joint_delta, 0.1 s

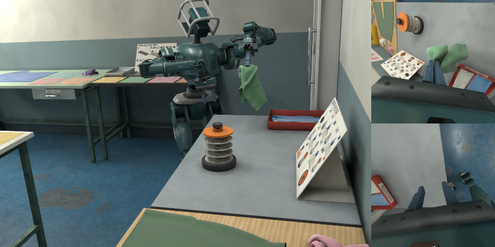R joints 93 33 -87 104 91 -84 102, 452 -71 150, 9 15 -99, -50 -85 -17, 44. L joints 118 27 -96 74 101 -69 -72, 614 88 356, 50 -30 -81, -69 42 -58, 3. Torso joints 323. Base. Camera 2468 -714 712, -92 23 -31, 26 96 -6

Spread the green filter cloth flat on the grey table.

L499500501498502498497501 B500500500
